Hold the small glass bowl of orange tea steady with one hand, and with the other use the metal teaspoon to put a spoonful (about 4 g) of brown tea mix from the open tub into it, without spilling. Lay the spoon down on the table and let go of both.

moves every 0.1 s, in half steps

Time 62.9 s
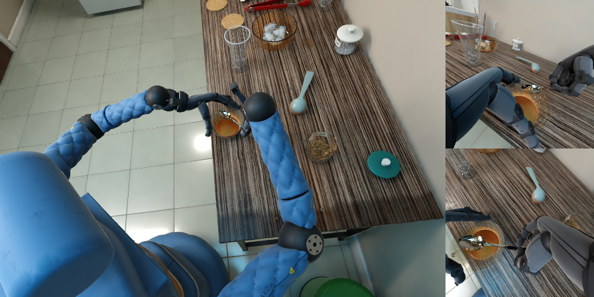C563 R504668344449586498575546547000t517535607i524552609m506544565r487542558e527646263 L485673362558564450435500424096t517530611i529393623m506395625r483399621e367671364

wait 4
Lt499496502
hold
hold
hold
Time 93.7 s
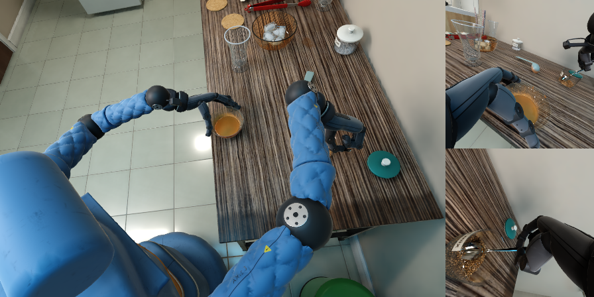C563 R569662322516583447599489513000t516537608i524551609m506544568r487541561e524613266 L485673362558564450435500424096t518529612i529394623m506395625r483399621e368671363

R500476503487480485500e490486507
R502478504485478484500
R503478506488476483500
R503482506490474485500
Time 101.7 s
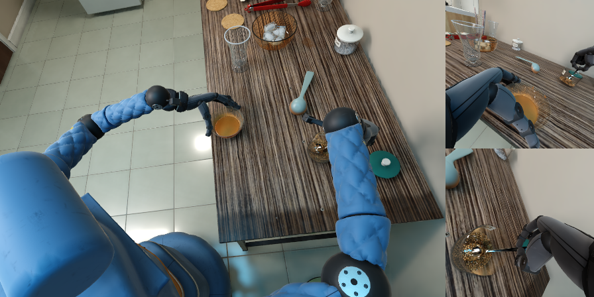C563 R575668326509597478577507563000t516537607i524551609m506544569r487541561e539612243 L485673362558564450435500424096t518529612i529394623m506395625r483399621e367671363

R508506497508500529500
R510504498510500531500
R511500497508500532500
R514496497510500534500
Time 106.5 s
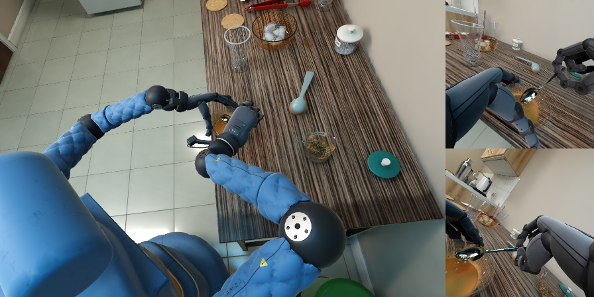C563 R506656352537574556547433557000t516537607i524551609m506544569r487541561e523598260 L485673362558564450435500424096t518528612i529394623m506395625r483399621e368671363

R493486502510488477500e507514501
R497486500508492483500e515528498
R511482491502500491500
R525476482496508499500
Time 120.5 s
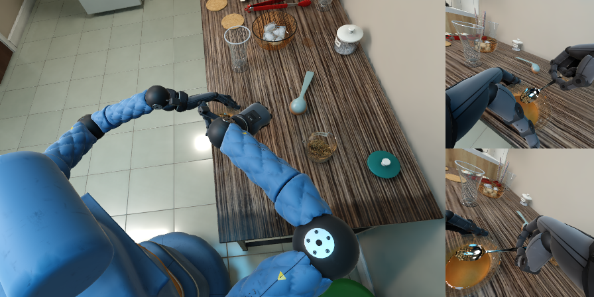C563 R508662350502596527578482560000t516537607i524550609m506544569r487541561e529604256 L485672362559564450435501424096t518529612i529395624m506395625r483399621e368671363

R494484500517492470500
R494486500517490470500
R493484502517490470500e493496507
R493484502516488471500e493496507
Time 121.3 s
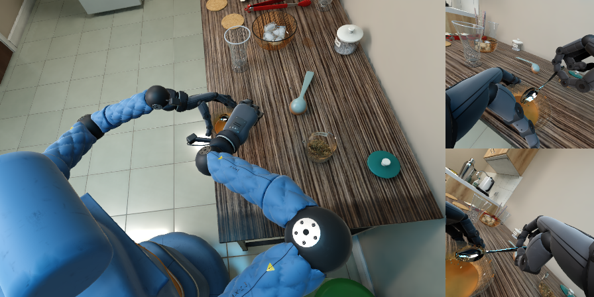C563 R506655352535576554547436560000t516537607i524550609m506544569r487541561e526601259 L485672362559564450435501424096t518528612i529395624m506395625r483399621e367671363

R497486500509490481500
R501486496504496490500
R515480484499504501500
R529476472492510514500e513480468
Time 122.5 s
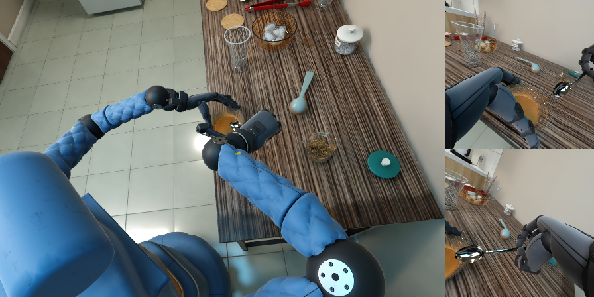C563 R516652336519594530577467554000t516537607i524550609m506544569r487541561e531595246 L485672362559564450435501424096t518528612i529395624m506395625r483399621e368671364

R511512464484520526500
R510516463483520525500 Lt497495503i501502501
R510516463483520525500
R507518463484518526500
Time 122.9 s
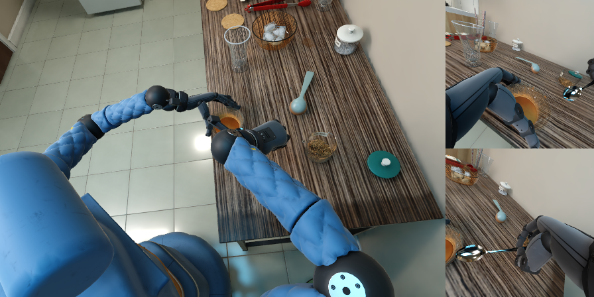C563 R518656328504599515589490544000t516537607i524550609m506544569r487541561e533596243 L485672362559564450435500424096t518528612i529395624m506395625r483399621e368671363

R507526463485518525500
R507534466487518523500e510516493
R505548472488514519500
R505560477492510514500
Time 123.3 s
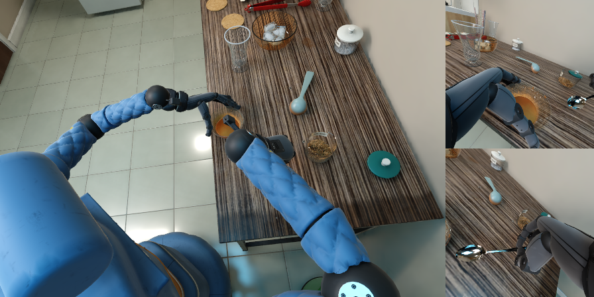C563 R518662321489599506594508533000t516537607i524550609m506544569r487541561e536600240 L485672362558564450435500424096t517528612i529394624m506395625r483399621e367671363

R504562481498508514500
R502554486505506515500
R502546491512502517500
R501542496515500516500e517536475 Lt499496502i500504501
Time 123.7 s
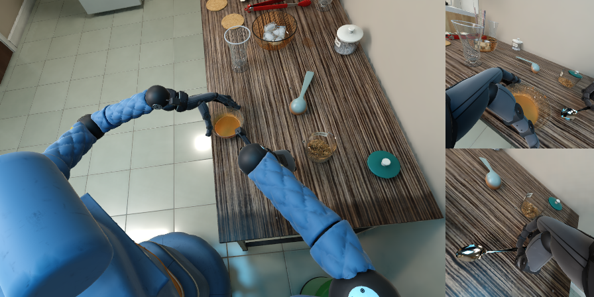C563 R519677318476597509594521529000t516537607i524550609m506544569r487541561e540609236 L485672362558564450435500424096t517528612i529394624m506395625r483399621e368671363

R500534497512500514500e513528480
R499526499510500510500e508524488
R500518500506500505500
R499512499503500503500
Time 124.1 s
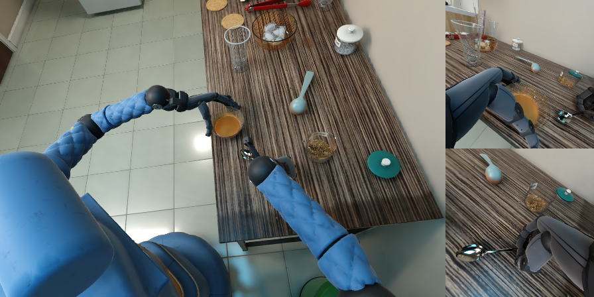C563 R519684318468594515592526530000t516537607i524550609m506544569r487541561e542614233 L485673362558564450435500424096t518528612i529394623m506395625r483399621e368671363

hold
R499500499501500501500
hold
hold
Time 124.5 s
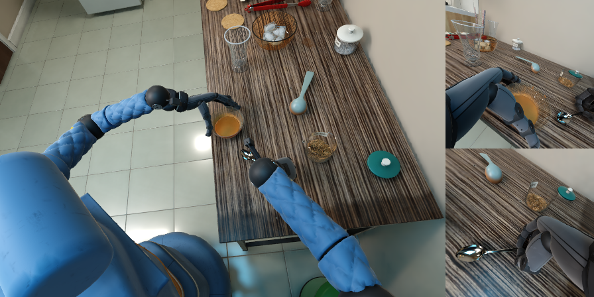C563 R519684318468593516592526531000t516537607i524550609m506544569r487541561e543614232 L485673362558564450435500424096t518528612i529394623m506395625r483399621e368671363

hold
hold
hold
Rt501502499i500498499 Lt499498501i500502501
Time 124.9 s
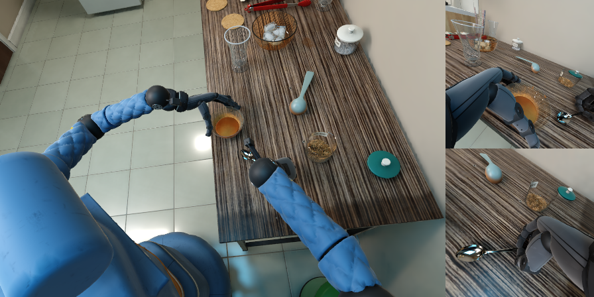C563 R519684318468593516592526531000t516537607i524550609m506544569r487541561e543614232 L485673362558564450435500424096t518528612i529394623m506395625r483399621e368671363

Rt500501500i500499500 Lt500499500i500501500
Rt500499500i500501500 Lt500501499i500500499m500499500r500499500
Rt500498500i500502500 Lt499502499i500499499m500498500r500498500
Rt500497500i500503500 Lt499503499i500497499m500497499r500497500
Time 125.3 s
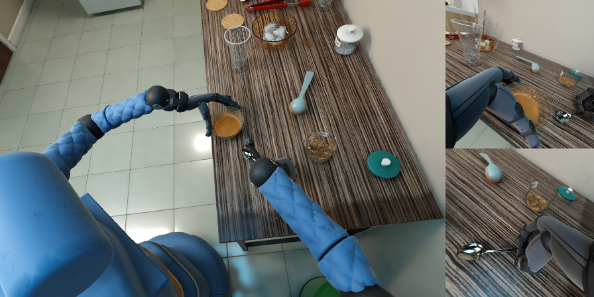C563 R519685318468593516592526531000t516536608i524550608m506544569r487541561e543614232 L485673362558564450435500424096t519530611i529393622m506394625r482398621e368671363

Rt500497500i500504501 Lt499503498i500497498m500496498r500497500
Rt500491501i501513501m500500502r500500502 Lt498505496i501488492m500488492r499488496
Rt501488500i502521500m500500504r500499504 Lt498505496i502484489m500485490r498484491
Rt501490501i502523500r500499504 Lt498505496i502486490r498483489
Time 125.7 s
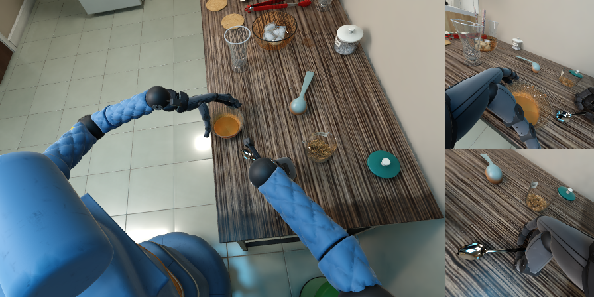C563 R519684318468593517592526531008t516527608i525560607m506544571r487541563e543614232 L485673362558564450435500424096t518535607i530382615m506382618r481387617e367671363

Rt501496499i502519500m500500503r500499503 Lt498504497i501492494m500490493
Ri501513501 Lt499501499r499492494
Ri501508502r500500501
Ri500505503 Lr500497498
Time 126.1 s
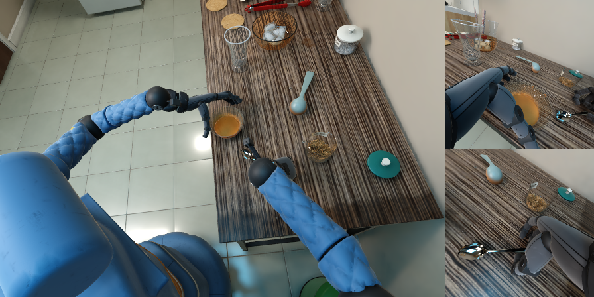C563 R519684318468593517592526531020t517523607i527575606m506544574r487540566e543614232 L485673362558564450435500424096t516537606i531374609m506372611r480374608e367671363

Ri500503503m500500501
Ri500502504 Lt500499501
R500504497i500501504 Lt500498502
Ri500500504 Lt500497502
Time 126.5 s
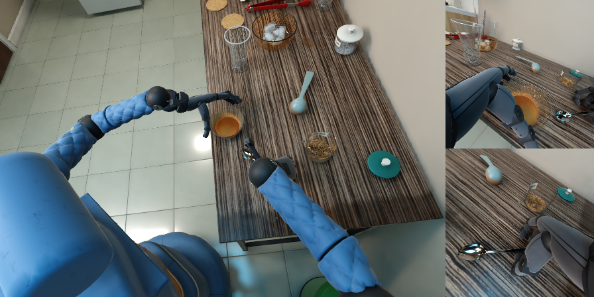C563 R519684318468593517592525531019t517523607i526574608m506544575r487540566e543614232 L485673362558564450435500424096t517536607i531374609m506372611r480373607e367671363

hold
Ri500500503
Ri500499503 Lt500498501
hold
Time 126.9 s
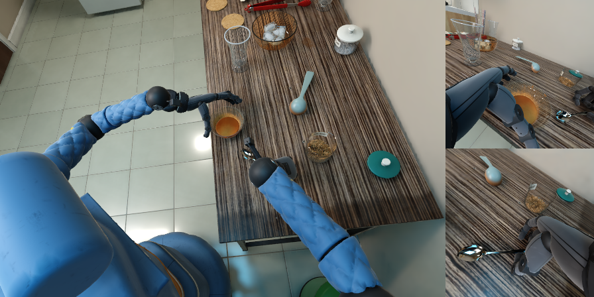C563 R519683318469593517592525531018t517523607i526572610m506544575r487540566e543614232 L485673362558564450435500424096t517534608i531374609m506372611r480373607e367671363

Ri500499502
Ri500499501 Lt500499501
Ri500499501
Ri500499500
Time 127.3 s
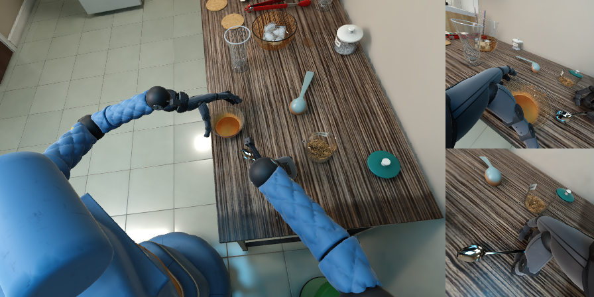C563 R519683318469593517592525531017t517523607i526570610m506544575r487540566e543614232 L485673362558564450435500424096t517533609i531374609m506372611r480373607e367671363

Ri500499500
L499496499
R496504496 L497494500
R496498496i500500501 L493490505
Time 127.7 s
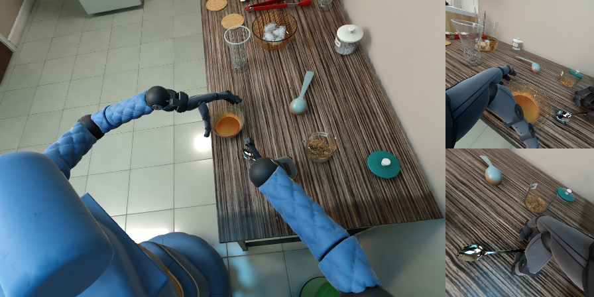C563 R519684318468593517592526531017t517523607i526569609m506544575r487540566e543614232 L485673362558564450435500424096t517533609i531374609m506372611r480373607e367671363

R496490496 L486484509t500500499
R497476497 L478474515t500501499
R499460499i500500499 L473462521
R499444499 L470450524
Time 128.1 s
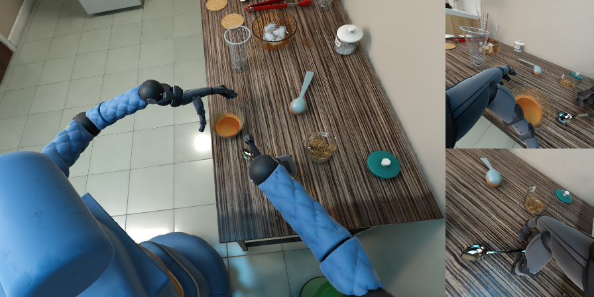C563 R519679318468593516592526530017t517523607i526569610m506544575r487540566e543612231 L481668365558564450435500424096t517533609i531374609m506372611r480373607e364668365

R499428499e491466498 L464438530
R499416499 L460430531
R499410499 L460426531
R500428497 L468440525
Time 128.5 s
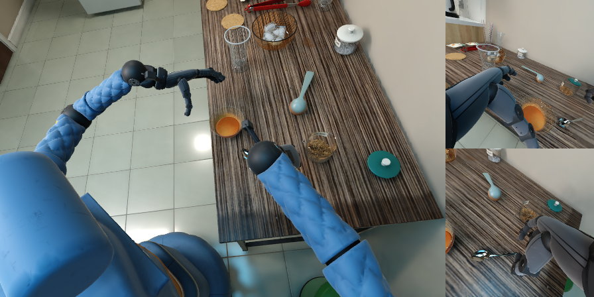C563 R519662318468593516592526530017t517523607i526569609m506544575r487540566e541604229 L473653372559564450435500424096t517534608i531374609m506372611r480373607e359660368

R499464499 L483470512
R500490500
L501498499
hold
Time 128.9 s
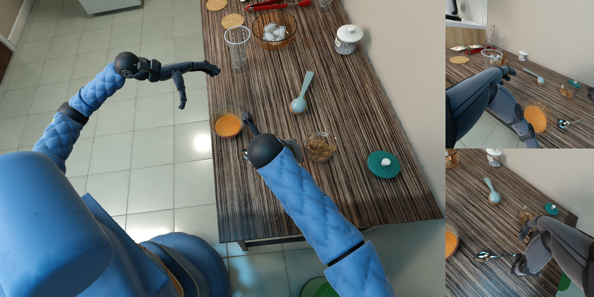C563 R519657318468593516591526530017t517523607i526569609m506544575r487540566e540603229 L471650374558564450435500424096t517534608i531374609m506372611r480373607e358658369

hold
hold
hold
hold
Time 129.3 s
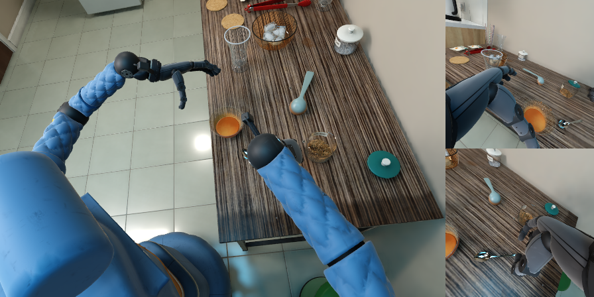C563 R519657318468593516591526530017t517523607i526569609m506544575r487540566e540603229 L471650374558564450435500424096t517534608i531374609m506372611r480373607e358658369

hold
hold
hold
hold
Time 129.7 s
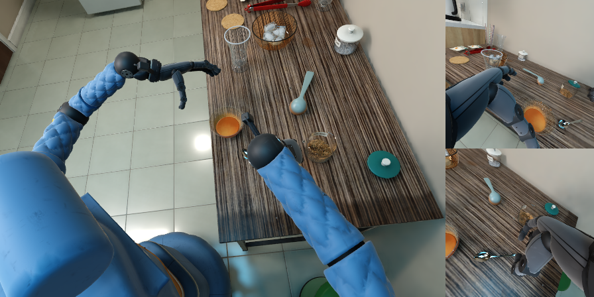C563 R519657318468593516591526530017t517523607i526569609m506544575r487540566e540603229 L471650374558564450435500424096t517534608i531374609m506372611r480373607e358658369

hold
hold
hold
hold
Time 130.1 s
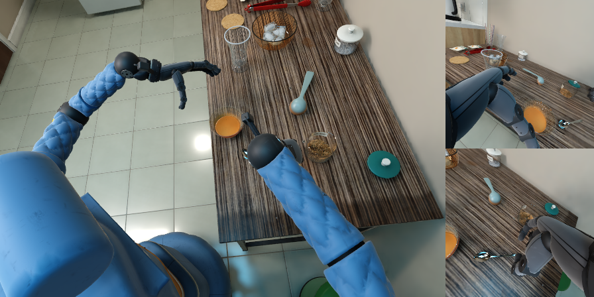C563 R519657318468593516591526530017t517523607i526569609m506544575r487540566e540603229 L471650374558564450435500424096t517534608i531374609m506372611r480373607e358658369

hold
hold
hold
hold
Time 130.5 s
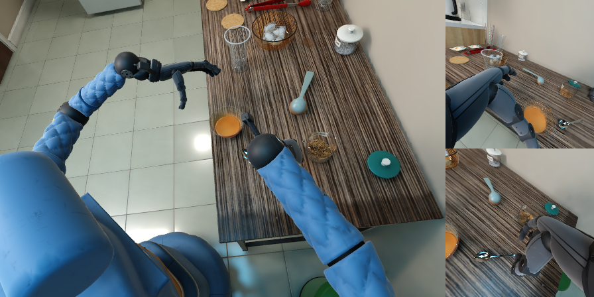C563 R519657318468593516591526530017t517523607i526569609m506544575r487540566e540603229 L471650374558564450435500424096t517534608i531374609m506372611r480373607e358658369

done
